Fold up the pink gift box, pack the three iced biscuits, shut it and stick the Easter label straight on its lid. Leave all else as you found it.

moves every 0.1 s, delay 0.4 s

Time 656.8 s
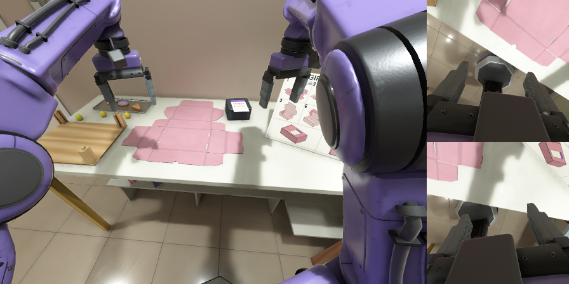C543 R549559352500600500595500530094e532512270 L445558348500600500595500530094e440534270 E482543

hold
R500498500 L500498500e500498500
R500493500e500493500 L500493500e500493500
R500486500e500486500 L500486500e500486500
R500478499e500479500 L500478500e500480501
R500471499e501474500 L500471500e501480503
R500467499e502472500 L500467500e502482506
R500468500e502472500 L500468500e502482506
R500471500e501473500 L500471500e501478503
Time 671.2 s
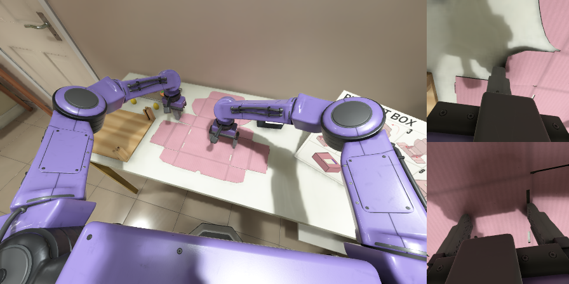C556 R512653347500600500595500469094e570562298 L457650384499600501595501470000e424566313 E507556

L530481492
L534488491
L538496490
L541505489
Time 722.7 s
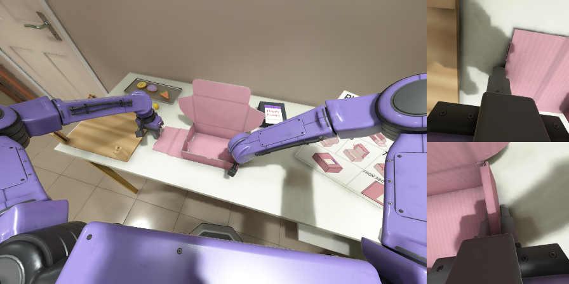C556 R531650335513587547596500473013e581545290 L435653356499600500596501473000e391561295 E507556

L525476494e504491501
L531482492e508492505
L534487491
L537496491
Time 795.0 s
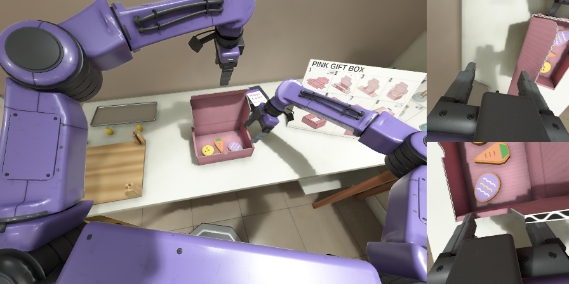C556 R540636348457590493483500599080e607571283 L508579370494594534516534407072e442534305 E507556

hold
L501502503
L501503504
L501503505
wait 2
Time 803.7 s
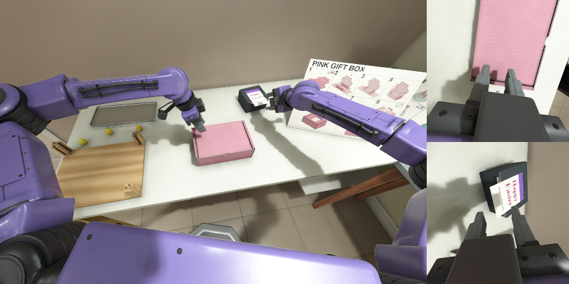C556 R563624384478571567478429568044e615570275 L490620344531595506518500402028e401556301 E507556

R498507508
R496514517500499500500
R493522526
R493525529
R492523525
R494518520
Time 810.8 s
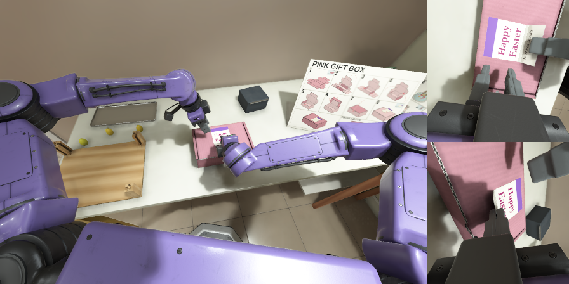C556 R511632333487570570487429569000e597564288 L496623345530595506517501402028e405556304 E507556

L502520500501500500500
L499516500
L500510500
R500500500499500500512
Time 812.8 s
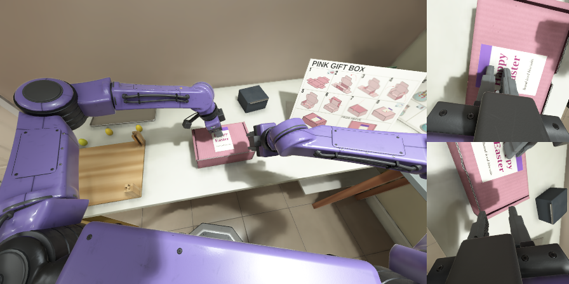C557 R537619327480584550490448585040e621559265 L508632345530595508518503402000e416559310 E507556

R502500501499500500500 L502524491
L500521496
R500500500 L500512499
hold
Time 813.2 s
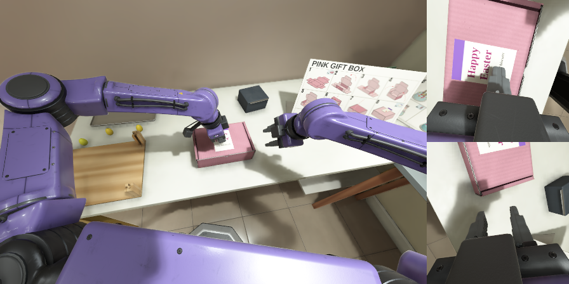C556 R550616328476589539491458590040e627561254 L510630333530595509518503402000e415555309 E507556

hold
hold
hold
hold
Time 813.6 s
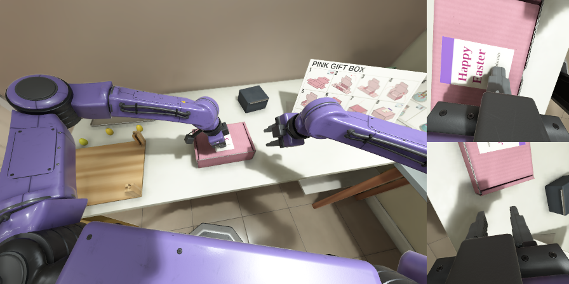C556 R550616328476589539491458590040e628561254 L511635332530595509518504402000e416557310 E507556

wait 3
L500506499
L500500499
L497493498499500500512
L484484492e480496491
L469476486499500499523
L458473479
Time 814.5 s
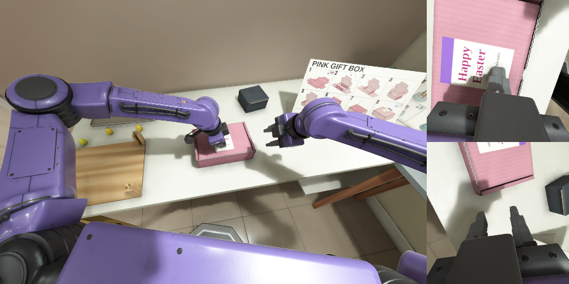C556 R550616328476589539491458590040e628561254 L511635332530595509518504402000e416557310 E507556

L455472478498500499535
L455472478
L457474479498500500507
L465478482e466502470
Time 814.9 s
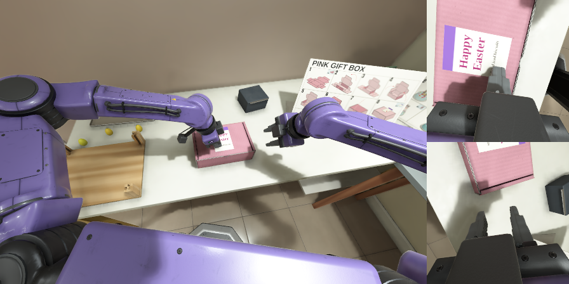C556 R550616328476589539491458590040e627561254 L504629328530595508518503402000e410555307 E507556

L473484486498501501500
L485491492
hold
hold
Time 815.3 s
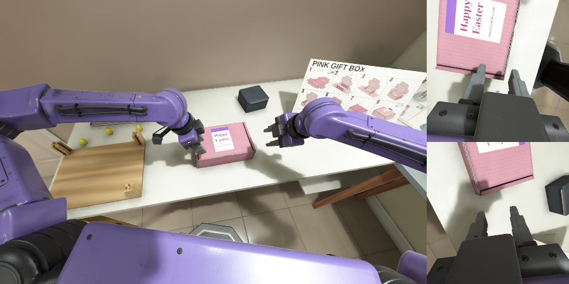C556 R550616328476589539491458590040e628561254 L489620321531595507518501402040e394553295 E507556

hold
hold
hold
hold
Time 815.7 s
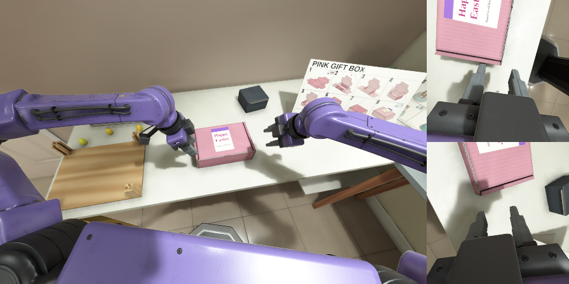C556 R550616328476589539491458590040e628561254 L483617318531595505518500402040e387554289 E507556

hold
hold
hold
hold
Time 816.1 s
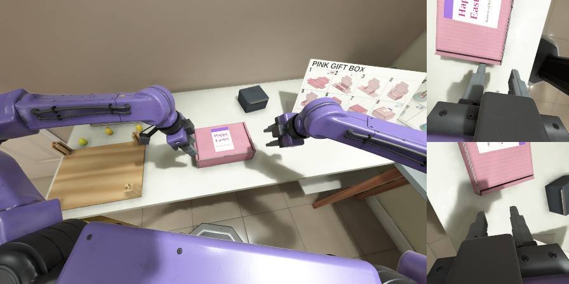C556 R550616328476589539491458590040e628561254 L483617318531595505518500402040e388554290 E507556

hold
hold
hold
hold
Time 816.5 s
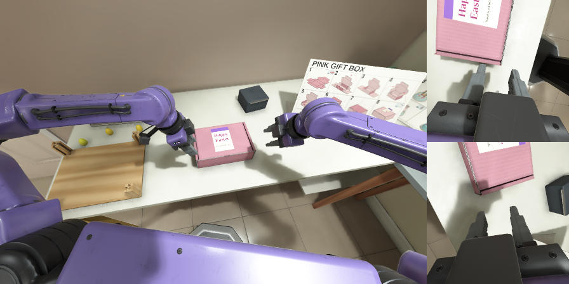C556 R550616328476589539491458590040e628561254 L483617318531595505518500402040e387554290 E507556

hold
hold
hold
hold
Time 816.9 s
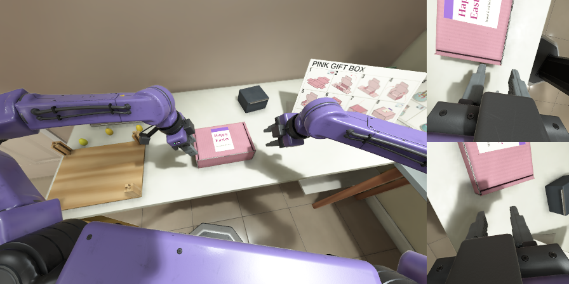C556 R550616328476589539491458590040e628561254 L483617318531595505518500402040e387554290 E507556

done
